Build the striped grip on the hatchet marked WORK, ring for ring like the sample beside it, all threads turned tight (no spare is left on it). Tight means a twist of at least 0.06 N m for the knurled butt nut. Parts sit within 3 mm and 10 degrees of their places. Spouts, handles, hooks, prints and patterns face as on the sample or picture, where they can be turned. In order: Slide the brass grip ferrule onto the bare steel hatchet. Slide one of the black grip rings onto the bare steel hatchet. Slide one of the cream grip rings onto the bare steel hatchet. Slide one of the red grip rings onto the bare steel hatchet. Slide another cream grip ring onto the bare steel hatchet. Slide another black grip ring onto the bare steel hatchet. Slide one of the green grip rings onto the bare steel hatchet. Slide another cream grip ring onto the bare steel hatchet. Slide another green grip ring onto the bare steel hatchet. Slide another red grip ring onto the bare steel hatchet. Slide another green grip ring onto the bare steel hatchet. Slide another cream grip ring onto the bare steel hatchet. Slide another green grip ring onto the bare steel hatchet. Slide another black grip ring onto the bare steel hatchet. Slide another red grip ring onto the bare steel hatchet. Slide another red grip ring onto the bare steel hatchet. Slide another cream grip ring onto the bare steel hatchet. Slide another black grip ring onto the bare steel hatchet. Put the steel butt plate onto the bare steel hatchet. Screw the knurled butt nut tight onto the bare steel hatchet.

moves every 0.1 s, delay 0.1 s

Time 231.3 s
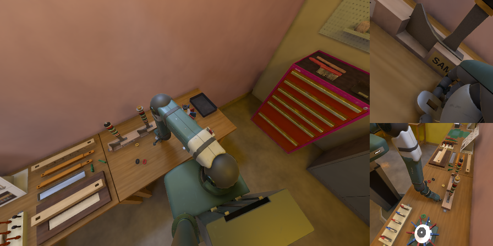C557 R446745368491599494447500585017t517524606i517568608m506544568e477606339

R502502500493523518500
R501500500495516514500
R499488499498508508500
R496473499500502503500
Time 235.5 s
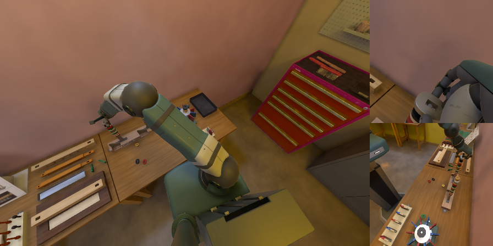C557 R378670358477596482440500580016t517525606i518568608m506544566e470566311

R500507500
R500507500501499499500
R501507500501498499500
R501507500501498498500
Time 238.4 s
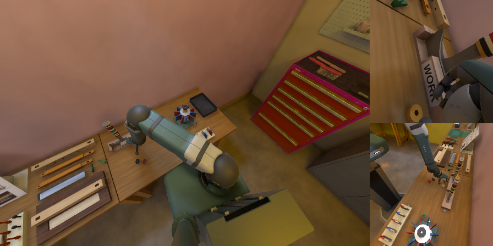C557 R407735350506598520404500528022t516521606i516573608m506544574e459599318

R505513496502496499500
R501504499501499500500
hold
R500499500
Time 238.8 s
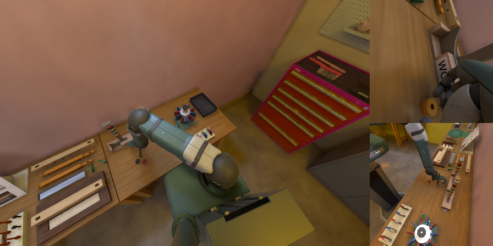C557 R408740348506597524403500523022t516521606i516573608m506544574e458604318

R500499500501499500500t500499500i500501500
R498500503505494499500
R496501506511487498500
R494502509517482498500
R493503510519482499500
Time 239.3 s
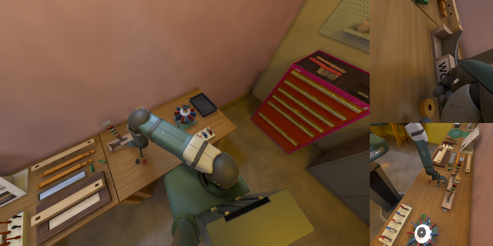C557 R407739350505595532401500514023t516520606i516574608m506544574e458605318

R495506507514487500500
R498508503507494500500t501505500i501495500
R500510501503498500500
R500510500i500495500
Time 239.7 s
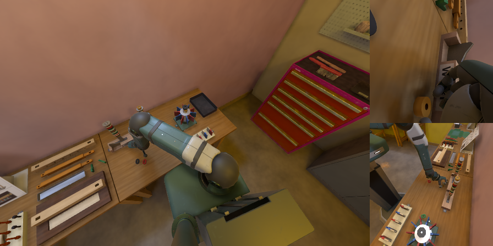C557 R405742354498587550400500495022t517521607i517573608m506544574e458610318

R500507500t500502500i500495500
R500502500t500502500i501495500
Rt500502500i501495500
Rt500499500i500499500
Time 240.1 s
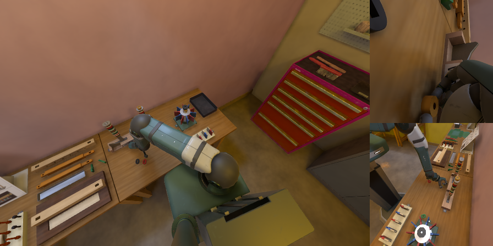C557 R405744354497586551400500495014t517525607i517566608m506544574e458613318

Rt500501499i500498499m500500498
Rm500500497
Rt500503499i500497499m500500497
Rm500500497
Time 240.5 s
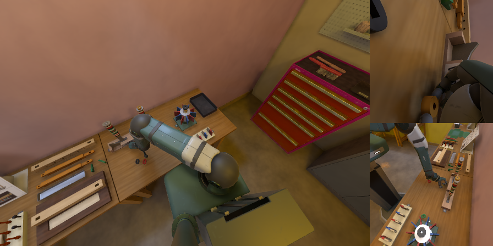C557 R405744354497586551400500495014t517526606i517565608m506544572e458613318

R500498500i500496499m500500497
R500488500500500500500m500500497
R498474500m500500497
R494457500i500497499
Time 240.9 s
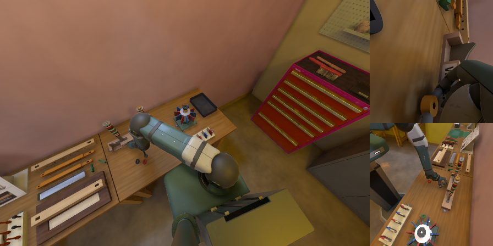C557 R405741353497586551400500495013t517527606i517565608m506544568e458611318

R491447500500499500500m500501500
R490441500m500500501
R489440499500499500500
R489439499500499500500
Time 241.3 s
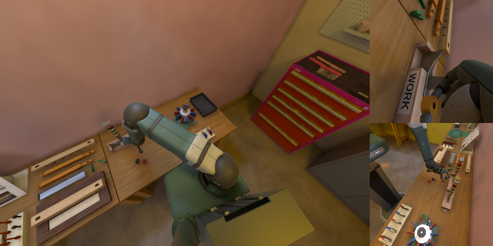C557 R401718353496586551400500494013t517527606i517565608m506544568e460592316

R489440499500499500500
R489440499500499500500
R488440500500499499500i501496499m500500499
R488440501500499499500
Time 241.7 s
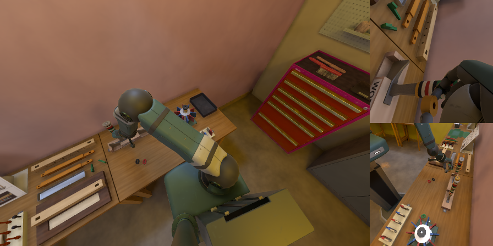C557 R397693353495586551400500492013t517527606i517565608m506544568e466572311

R486441503
R481448510
R476457517
R476473521500501500500
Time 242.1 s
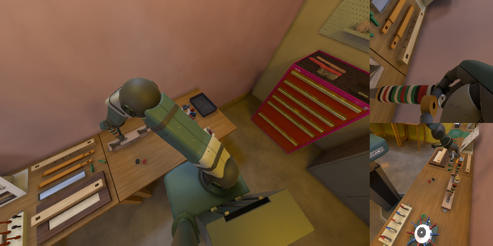C557 R389670356495586551400500491013t517527606i518565608m507544567e473559306

R480488520
R489497512500501500500
R496499504
hold
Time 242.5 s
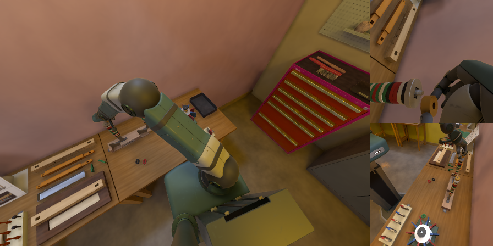C557 R383665362497586550400501492013t517527606i518565608m507544567e473561307

hold
R490503497500499501500
R482506495500498500500
R486506496
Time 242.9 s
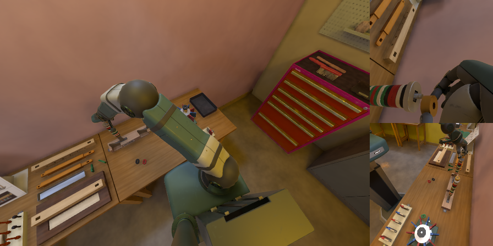C557 R380665361496586551400500491013t517527606i518565608m507544567e471562307

R495503498
R500502499500500501500
R501503499
R500504500i500497498
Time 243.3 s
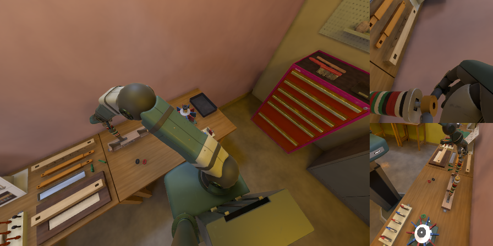C557 R377667361495586550400500491013t517527606i518565608m507544567e469565307

R499505500
R500503500m500500501
hold
hold
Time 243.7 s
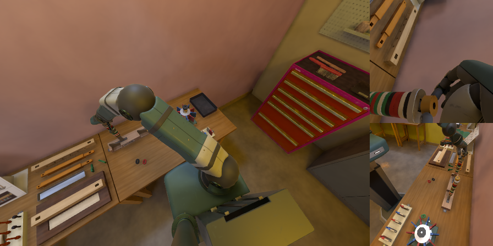C557 R377669361495586550400500491013t517527606i517565608m506544568e469566308

R500502500
R500504500
R501503500
hold
R500501500
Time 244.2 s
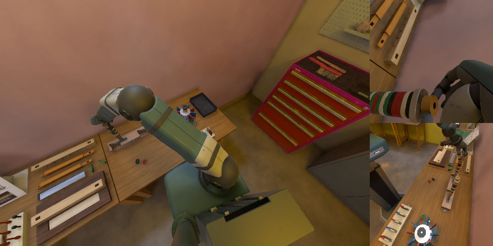C557 R377670361495586550400500491013t517527606i518565607m506544568e468567308

hold
R500501500499501500500
R500500501491509500500
R500500502482518501500t501501499
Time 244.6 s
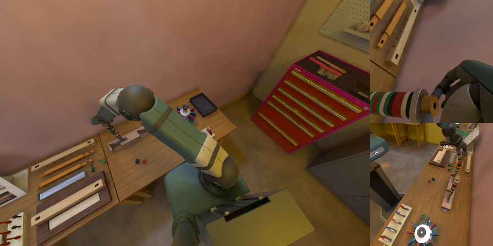C557 R377670360496587549400500492013t517527606i518565607m506544568e468567308

R500501502478523501500t501502499m500500499
R500501501478525502500t501501499
R501501501478528506500
R501501502478532510500t501502499i501496499m500500499
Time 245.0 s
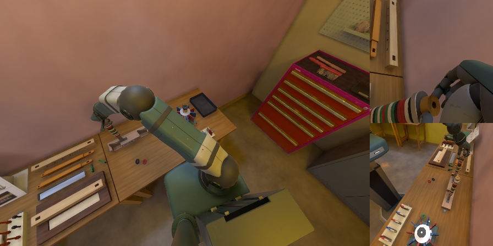C557 R378670360504598519404499526013t517527606i518565607m507544567e468569310

R501500502477534512500m500501498
R501500501478534513500
R501501500481531515500
R501501500485527516500m500500499
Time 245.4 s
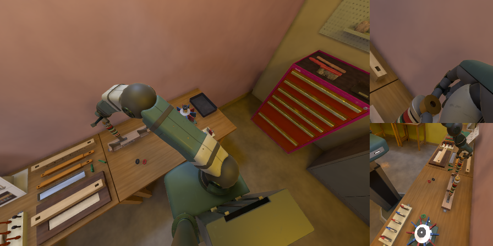C557 R378671359488599488427499569013t518527607i518565608m507545565e469568311

R501501501487524517500
R501501501488521517500i500497499
R501500500492514511500t500501500i500499500
R501499499497504504500t500499500i500501500m500500501
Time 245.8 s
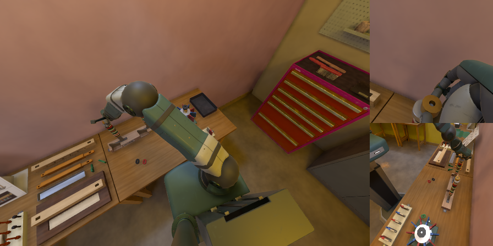C557 R377671359462590480452499588013t518527606i518565608m507545565e470567311

R500499499505492493500t499496500i500503500
R499499500511481484500t499494501i499505499
R498499500516472479500t499494501i499506500m500499504
R499499500519466479500t499498500i499503500m500500506
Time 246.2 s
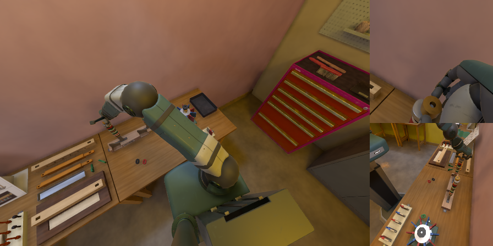C557 R377671359475595482440499580020t517522607i517569608m507544566e470567311

R499499499523461481500i500501500m500500506
R499499499527458484500t500501499m500500505
R499499498531457488500
R499499498533458492500t501506499i501495500
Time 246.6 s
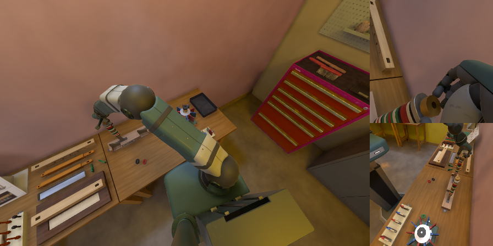C557 R378670359504599513406499534021t516521607i517572608m507544573e468569310

R500500498535463497500t501505500
R501501498535468501500i500495500
R501500498533475504500t500501500i500495500
R500500499529481506500t499497500i500499500
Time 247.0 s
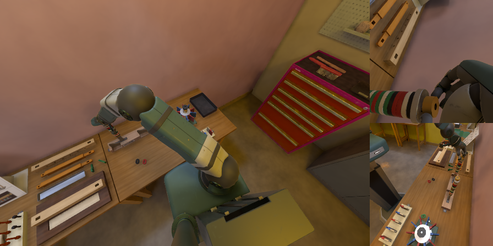C557 R377670360489580559402499482014t517526607i517567608m507544574e468566308

R500500500518490505500t499499499i500499499
R501500500505497502500t500502499i501498499m500500497
R501500501490506497500t500504499i500496499
R500500502477513494500m500500497
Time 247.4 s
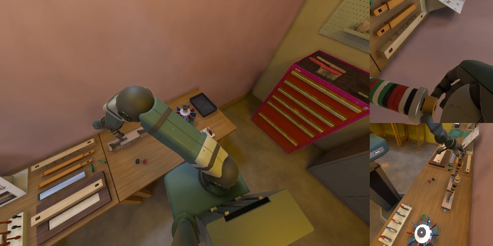C557 R377669360478567571404500471014t517525606i518565607m507544572e468566307

R500500502469521494500i500496499m500500497
R500500502466528497500t501503499m500500497
R500500502465534501500m500500497
R501500502465539505500m500500497
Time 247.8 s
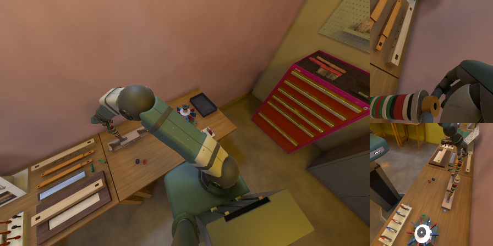C557 R378670360501593538400499505012t517527606i517565608m507544568e468567308

R501500501467542510500t500502499m500500497
R501500501470543514500
R501500501474541517500
R501501501478537520500
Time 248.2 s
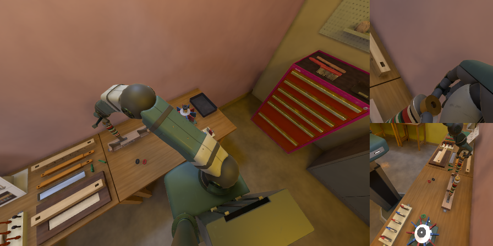C557 R378671359493600493421499562012t518528606i517565608m507544565e468569311

R502501500482531521500
R502501500486525519500
R501500500492514512500
R500500500497505505500
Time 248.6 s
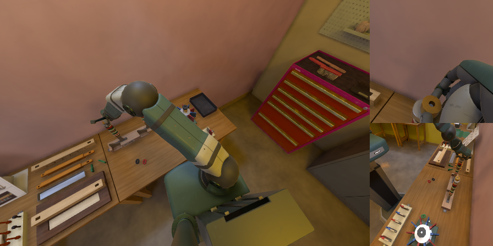C557 R377671358463591480451500587012t518528607i517565608m507544565e470566311

hold
R500500500
Rt500501499i501496498
R500500500500500500500i500499500
R500500500500499499500t500499500i500501500
R499499500505492492500t500496501i500503500
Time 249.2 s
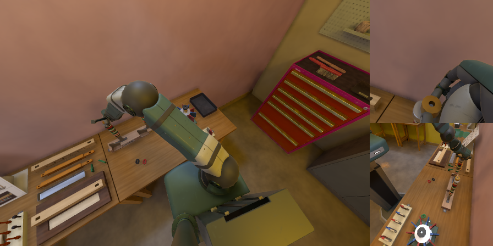C557 R377670358458588479455500589012t518527606i517566608m507544565e470566311

R499499500510482484500t499494500i499505500
R498499500516472480500t499494500i499506499m500500504
R498499500520466479500t499498499i499503499m500500506
R499499499523461481500m500500506
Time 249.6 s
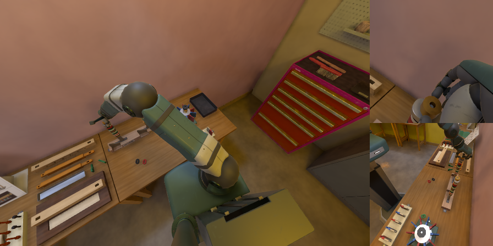C557 R378671359480597484435499576020t517522607i517571608m507544566e469567311

R499499498527458484500t500501500m500500505
R499499498531457488500
R499499498533459492500t501505500i501495500m500500502
R500500498535463497500
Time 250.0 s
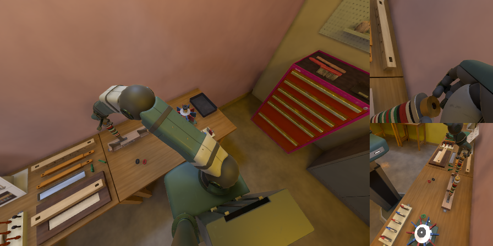C557 R378670359504598519403499526021t517522606i517572607m507544573e468568310

R501500498535468501500i500495500
R501500498533475504500t500502500i500495500
R501500499529482506500t500502500i501495500
R501501500518490504500t499498500i500499500
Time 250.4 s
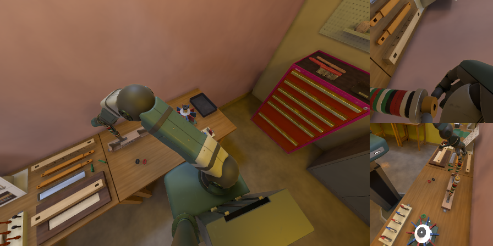C557 R377669360486577563402499479014t518526606i517566608m507544574e468566307

R500500500506497501500t499501499i500498499m500500499
R500500501490505497500t500503498i501496497m500500497
R500500502477514495500t501505498
R500499502469522495500t501506498i501494498m500500497
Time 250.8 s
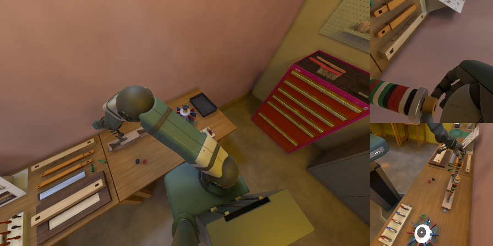C557 R377669361480570569404500472013t517526606i518565607m507544573e468566307

R500499502466528497500m500500497
R500500502465534501500t500504499m500500497
R500500501465539505500m500500497
R501500501468542509500m500500497
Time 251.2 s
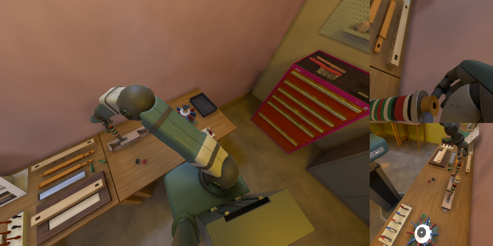C557 R378670360502595531401499512012t517528606i518565608m507544569e468568309

R501501501471543513500
R501501501474541518500t501504498m500500497
R501501500478537520500
R501501500482531521500
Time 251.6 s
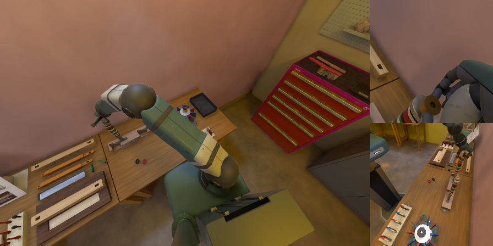C557 R378670359489599489426499567012t517528607i517565608m507544565e469568311

R501501500486525520500t501503498i501495498m500501499
R501501500492515513500t500501499i500498499m500501500
R500501500498504504500t500499500i500501500m500500501
R499500500505492493500t499496501i499503500
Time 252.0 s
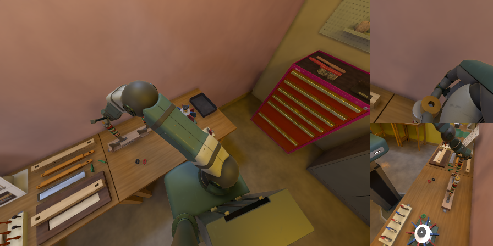C557 R377670358459589479455500589012t517528606i517565608m507545564e470566311

R499500500510481484500t499494500i499505500
R498499500516472480500t499494500i499506500m500499504
R498499499519466480500t500497500i500503500m500500506
R499499499523461481500t500500499m500500506
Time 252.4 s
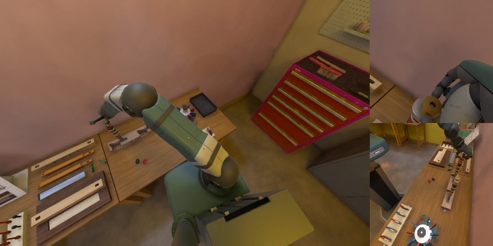C557 R378671359480597484435499576020t516522607i517571608m507544566e469567311

R499499499527458484500t500501500m500500505
R499499498531457488500m500500504
R499499498533459492500t501505500i501495500
R500499498535463497500
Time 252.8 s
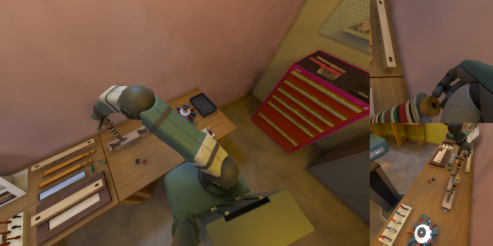C557 R378671359504598519403499526021t516522607i517572608m507543573e468568310

R501500498535468501500i500495500
R501500498533475504500t500502500i500495500
R501500499529482506500t499497500i500497500
R501500500518490505500t499499499i500498498
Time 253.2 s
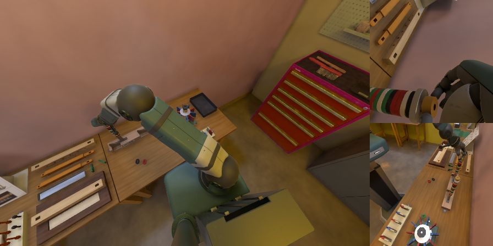C557 R377669360486576563402499478014t517526607i517566608m507544574e468566307

R501501500506497501500t500503499i501497498m500500497
R500500501490505497500t500505498i501495497
R500499502477514494500t500502500i500497499m500500497
R500499502469522495500m500500497
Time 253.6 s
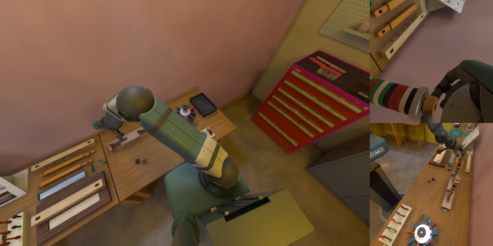C557 R377669361480569569404500472013t517526606i518565607m507544572e468566307

R500500501466528497500t500501500i500496500m500500497
R500500501465534501500i500497499m500500497
R500500501465539504500m500500497
R501500501467542509500
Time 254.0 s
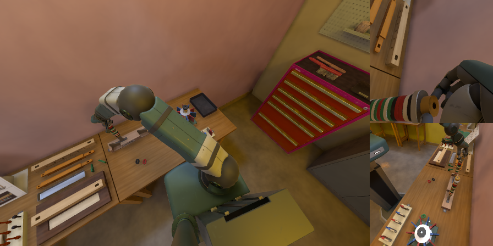C557 R378670360502595532401499512013t517526607i517565608m507544568e468568309

R501500501471543514500t501502499i501496499
R502500501475541518500m500501499
R502500501478538520500t501503498i501495498m500501498
R502500500482532521500m500501498
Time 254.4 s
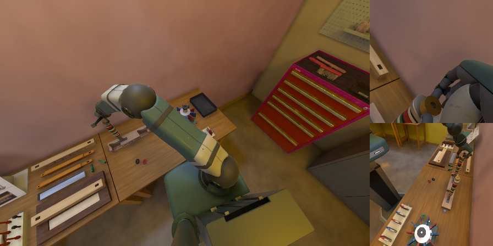C557 R378671359489599489426499567013t517527607i518565608m507544566e469568311

R501500500486525519500t500503498m500500498
R501500500492514512500t500503498i501493497
R500500501497505505500m500500499
Ri501494497
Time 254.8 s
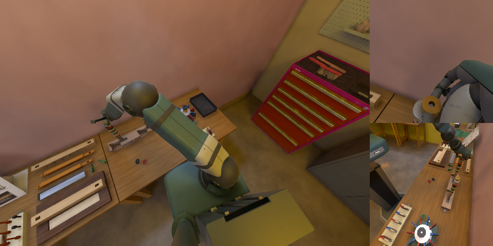C557 R377670358459589479455500589012t517527606i518565608m507545564e470566311

R500500500
Ri501495498
R500500500500500500500t500501500i500498500
R500500500501499499500t500499500i500501500
R500500500505491492500t500496500i500503500
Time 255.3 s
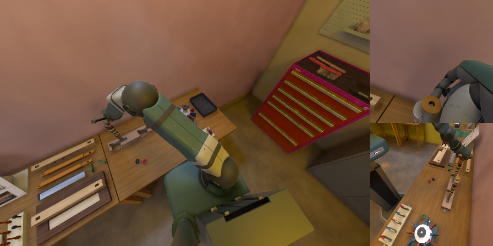C557 R377670358458588479455500590013t517527607i517565608m507545563e470566311

R499500500510482484500t499494501i499506499m500500501
R498499500515473480500t499494501i499506499m500499505
R498499500520466479500t500498500i500503500m500500506
R499499499524461481500i500501500m500500506
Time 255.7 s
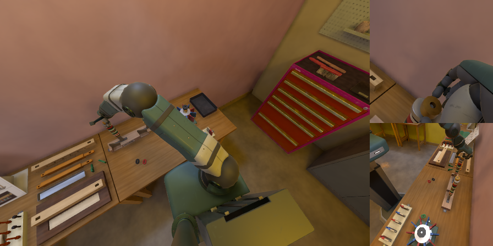C557 R378671359485598486431499572022t516521607i517572607m507544566e470567311

R499499498527458484500m500500506
R499499498531457488500
R499499498533458492500t501505499i501495500m499499503
R500499498535463497500
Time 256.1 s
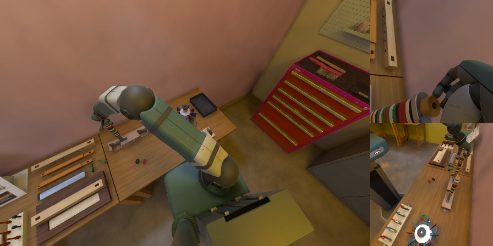C557 R378671360504598519403499526021t517522607i517572608m507544573e468568310

R501500498535468501500i500495500m500500501
R501500498533475504500t500502500i500495500
R501500499529482506500t499499500i500495500
R500501500518490504500i500499499
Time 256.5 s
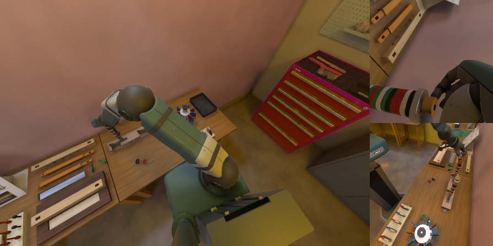C557 R377669360483573566403500475014t518526606i517566608m506544574e468566307

R500501500505497501500t500501499i501498498m500500498
R501500501490506498500t501505498i501496497m500500497
R500499502478514495500t500504499i500497499m500500497
R500499502469521494500t500502500m500500497
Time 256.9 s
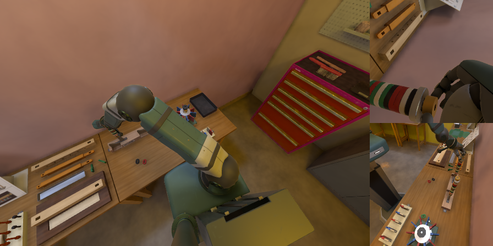C557 R377669361480569569404500473013t517526606i518565607m506544572e468566307

R500499502465528496500t500502500m500500497
R500500501464534501500m500500497
R500500501465539505500t500500499m500500497
R501500501468542510500t500501499m500500497
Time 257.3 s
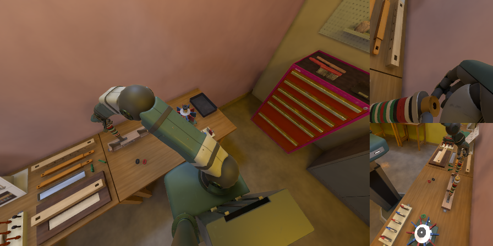C557 R378670360504597525402499519012t517527606i517565607m507544568e468568309

R501500502471543514500
R502500501474541517500t500502499i501496499m500501498
R502500501478537520500t500503499m500501498
R502501500482531521500i501495498m500501498
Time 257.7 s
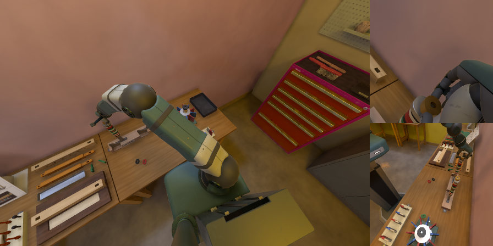C557 R378671359489599489426499567013t517527606i517565607m507544565e469568311

R502501500486525519500t500502499i500497499
R501500500491515513500t500501500i500499500m500500501
R500500500497505504500t500499500i500501500
R499500500505492493500t500496501i500503500
